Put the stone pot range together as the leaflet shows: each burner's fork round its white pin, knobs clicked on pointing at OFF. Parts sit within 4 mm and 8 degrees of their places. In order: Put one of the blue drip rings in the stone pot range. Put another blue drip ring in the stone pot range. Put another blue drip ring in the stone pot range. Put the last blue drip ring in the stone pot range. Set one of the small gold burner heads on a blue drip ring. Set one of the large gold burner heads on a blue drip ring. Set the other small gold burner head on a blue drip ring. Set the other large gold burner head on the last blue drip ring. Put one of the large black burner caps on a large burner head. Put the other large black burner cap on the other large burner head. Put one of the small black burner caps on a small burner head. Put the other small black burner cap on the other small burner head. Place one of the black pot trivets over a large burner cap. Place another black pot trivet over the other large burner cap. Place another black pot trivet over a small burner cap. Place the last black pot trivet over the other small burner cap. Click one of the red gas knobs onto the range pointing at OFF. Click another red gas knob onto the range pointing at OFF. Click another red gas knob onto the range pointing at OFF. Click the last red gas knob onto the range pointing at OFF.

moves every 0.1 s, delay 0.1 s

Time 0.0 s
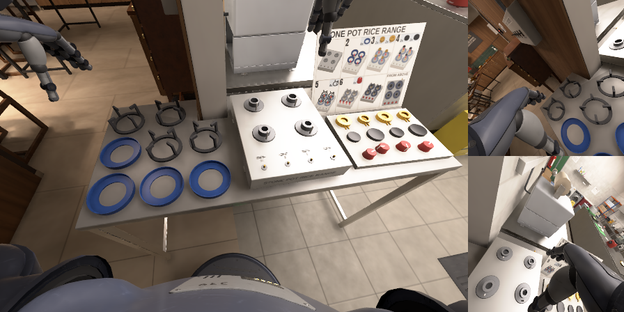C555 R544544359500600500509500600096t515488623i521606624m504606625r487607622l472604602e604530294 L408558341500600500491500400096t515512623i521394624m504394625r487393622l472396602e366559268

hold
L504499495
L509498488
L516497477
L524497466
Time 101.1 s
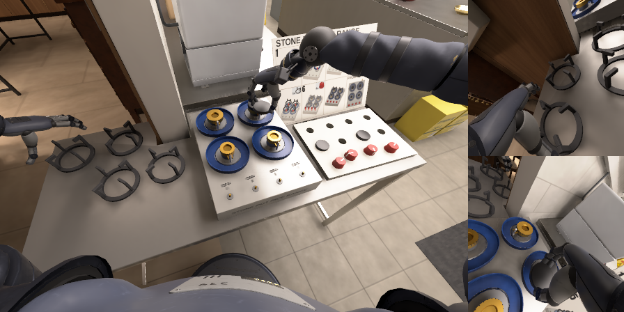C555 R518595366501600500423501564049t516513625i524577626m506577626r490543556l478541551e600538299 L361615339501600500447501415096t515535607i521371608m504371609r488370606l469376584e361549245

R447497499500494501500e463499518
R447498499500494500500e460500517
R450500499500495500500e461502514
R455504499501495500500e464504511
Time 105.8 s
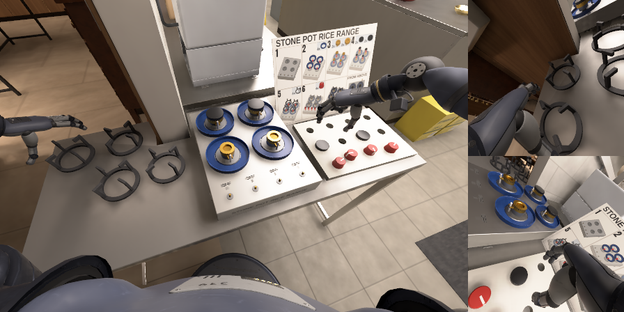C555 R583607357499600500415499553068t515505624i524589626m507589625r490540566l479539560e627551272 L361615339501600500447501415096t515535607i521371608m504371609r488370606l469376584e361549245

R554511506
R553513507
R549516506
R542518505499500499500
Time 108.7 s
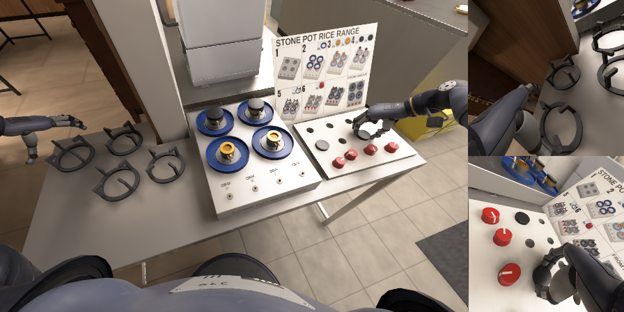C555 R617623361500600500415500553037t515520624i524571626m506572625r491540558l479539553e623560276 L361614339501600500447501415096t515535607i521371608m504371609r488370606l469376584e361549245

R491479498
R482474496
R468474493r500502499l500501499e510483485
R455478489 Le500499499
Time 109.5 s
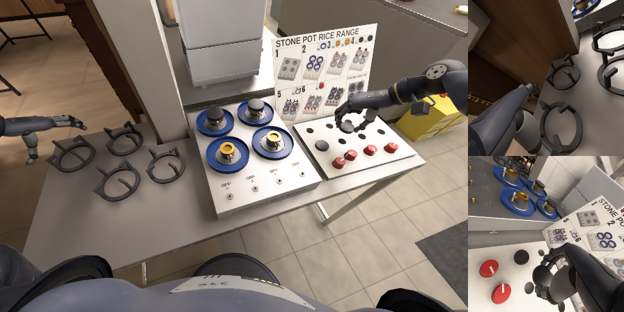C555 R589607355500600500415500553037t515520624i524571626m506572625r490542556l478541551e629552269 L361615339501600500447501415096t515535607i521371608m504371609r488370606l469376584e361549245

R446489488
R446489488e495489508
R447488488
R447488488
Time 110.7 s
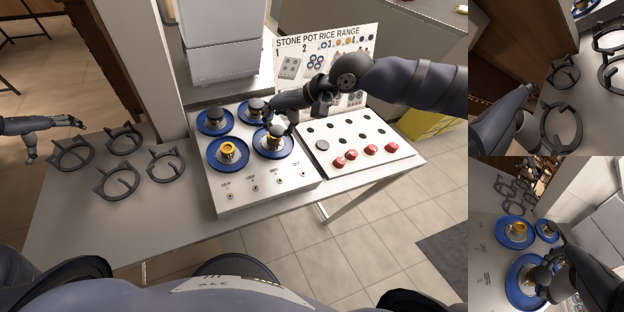C555 R530598342500600500415500553037t515520624i524571626m506572625r490542556l478541551e616541285 L361614339501600500447501415096t515535607i521371608m504371609r488370606l469376584e361549245

hold
hold
R500500500501501500500
hold
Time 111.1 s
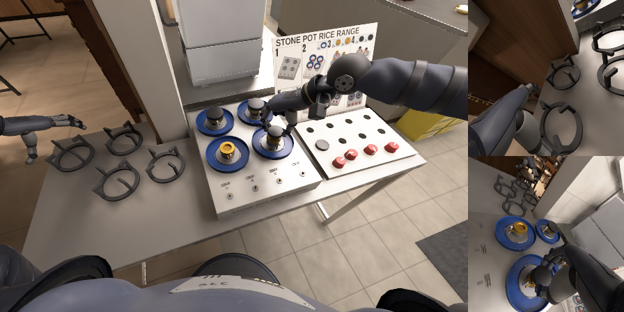C555 R529598342500600500415500553037t515520624i524571626m506572625r490542556l478541551e616541286 L361614339501600500447501415096t515535607i521371608m504371609r488370606l469376584e361549245

R501503500
R501506500
R500507500
R500505500
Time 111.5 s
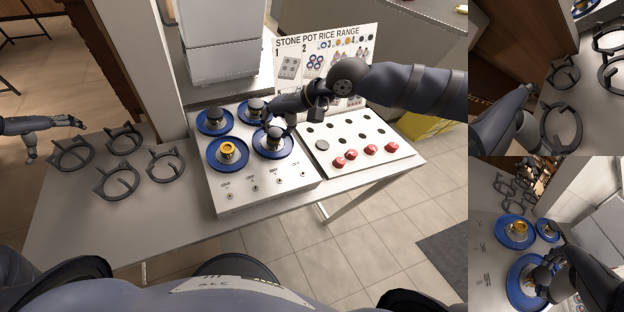C555 R529600342500600501416499554037t515520624i524571626m506572625r490542556l478541551e616541286 L361614339501600500447501415096t515535607i521371608m504371609r488370606l469376584e361549245

R500503500
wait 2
Rt501516497i498491498m500492498
Rt500505499i499497499m500497499
R500499499t500499500i500501500m500501500
Rt500498500i501502500m500502500
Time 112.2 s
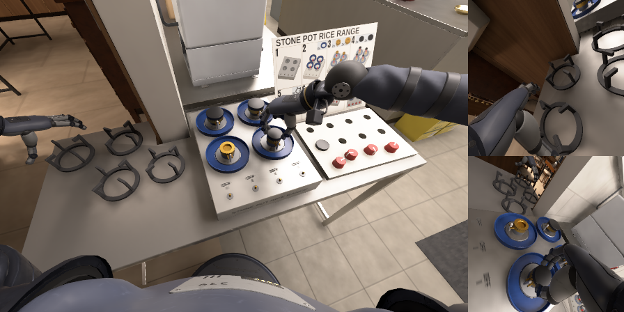C555 R529601342500600501416499554038t515519624i524571626m506572625r490542556l478541551e616542286 L361614339501600500447501415096t515535607i521371608m504371609r488370606l469376584e361549245

Rt500497500i500503500m500503500
R500499500t500497500i500504500m500504500
R500495500t500490500i500513500m500512500r500500503l500500503
R501490501t500492500i500511500m500510500r500499504l500499503
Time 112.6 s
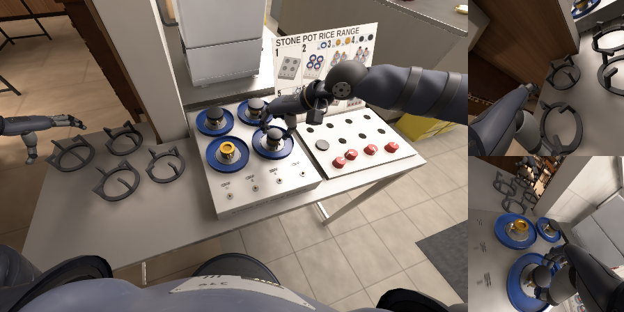C555 R529600342500600501416499554046t515515624i524576626m506576625r490542556l478541551e616542286 L361614339501600500447501415096t515535607i521371608m504371609r488370606l469376584e361549245

R506488505t500495500r500498507l501498506
R512490511r500499504l500499504
R521499518r500500504l500500503
R530508522r500500502l500500502
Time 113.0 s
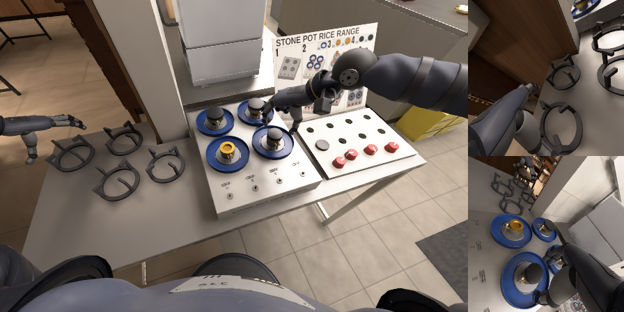C555 R533596345500600501416499553062t515508624i524585626m506585625r490541563l478540557e617541285 L361614339501600500447501415096t515535607i521371608m504371609r488370606l469376584e361549245

R538514518i499500500r500500502e510511490
R544516511r500500502l500500502e513509485
R546517504500499500500r500500502
R546517500r500499501l501500501
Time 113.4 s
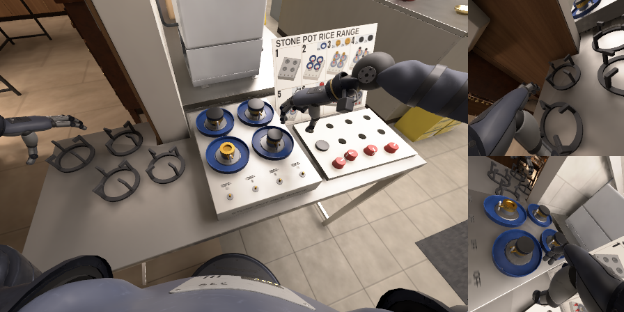C555 R550603352500600501415499553062t515508624i523585626m506585625r490541565l478540559e621546280 L361615339501600500447501415096t515535607i521371608m504371609r488370606l469376584e361549245

R546518497
R544519495
R538522495
R530524495499500500500e506507489
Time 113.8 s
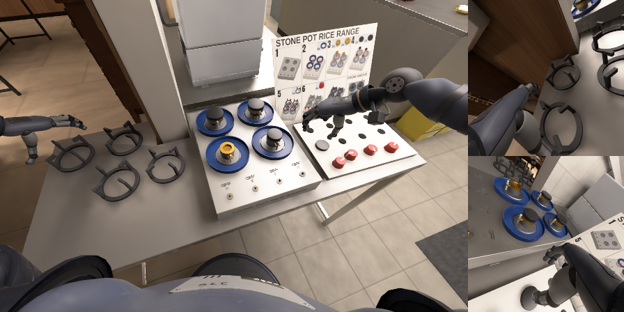C555 R569611350500600501415499553062t515508624i523585626m506585625r490540566l479539559e627551271 L361614339501600500447501415096t515535607i521371608m504371609r488370606l469376584e361549245

R519522497
R510518499
R503510500
hold
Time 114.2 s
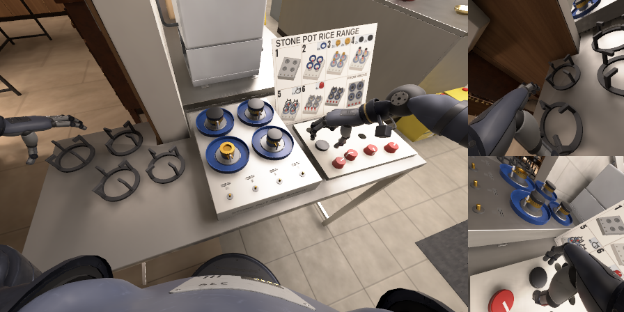C555 R576620349500600500415500553062t515508624i523585626m506585625r490540566l479539559e629554268 L361615339501600500447501415096t515535607i521371608m504371609r488370606l469376584e361549245

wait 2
R500500500
R500501500t500504500i500497500m500496500
R500506500t500512500i500489500m500488500
R500510500t500512500i500489500m500488500
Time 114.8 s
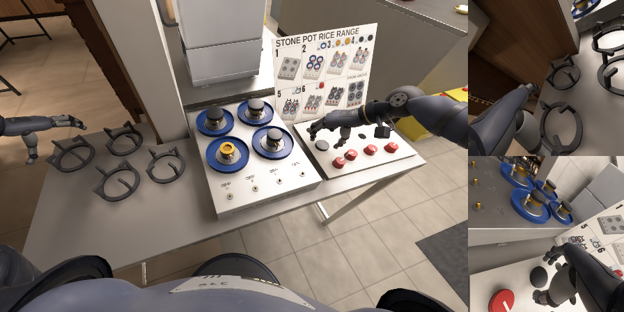C555 R576620349500600500415500553058t515510624i523584626m506583625r490540566l479539559e629555268 L361615339501600500447501415096t515535607i521371608m504371609r488370606l469376584e361549245

R500511500t500511500i500488500m500488500
R500509500t500508500i500494500m500495500
R500505500t500498500i500494500m500500499
Rt501506498i500497499m500496498r500500499
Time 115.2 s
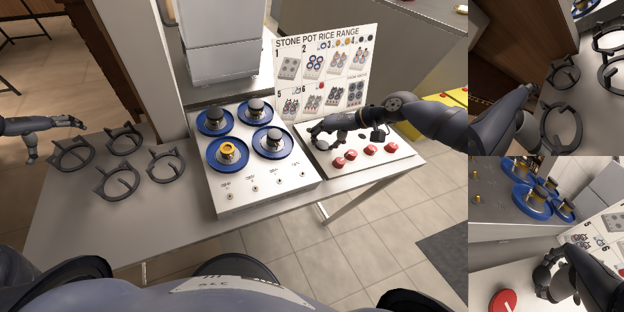C555 R576624350500600500415500553039t515519625i524573626m506573626r490540566l479539559e628556269 L361615339501600500447501415096t515535607i521371608m504371609r488370606l469376584e361549245

Rt501515497i499494499m500493498r500500497l500500497
Rt502522495i499492498m500490498
Rr500500497
Rt502521495i499490498m500489497r500500497l501500498
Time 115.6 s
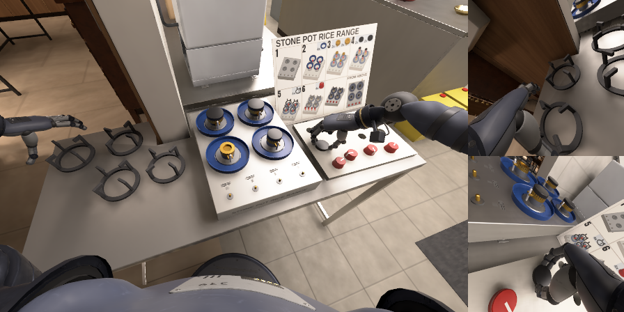C555 R576624350500600500415500553037t515519624i524572626m506572625r490540564l479540557e628557269 L361615339501600500447501415096t515535607i521371608m504371609r488370606l469376584e361549245

Rl501501498
Rr500500497l501501498
R501500500r500500497l500500498
R501497500
R500492500r500501498l500500498
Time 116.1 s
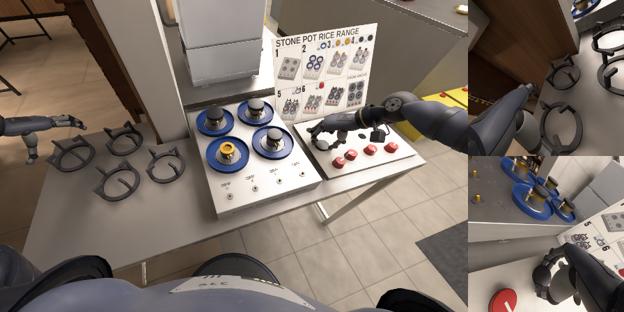C555 R576624350500600500415500553037t515520624i524572626m506572625r490540559l479540554e628557269 L361615339501600500447501415096t515535607i521371608m504371609r488370606l469376584e361549245

R499486499
R497478499
R493471498r499501499l500501499
R483465496e500484501 Le500500499
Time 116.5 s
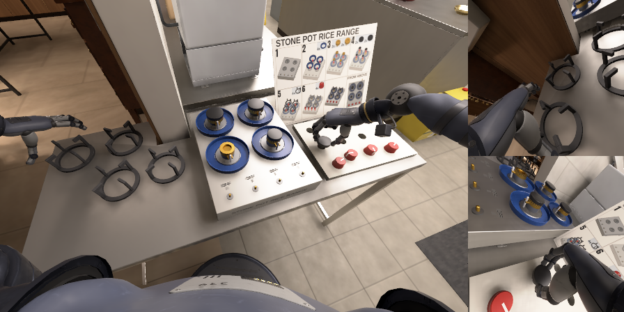C555 R575617349500600500415500553037t515520624i524572626m506572625r491541558l479540552e629555268 L361615339501600500447501415096t515535607i521371608m504371609r488370606l469376584e361549245

R472463494
R462466491r500501499l500501499
R457473490
R454479489
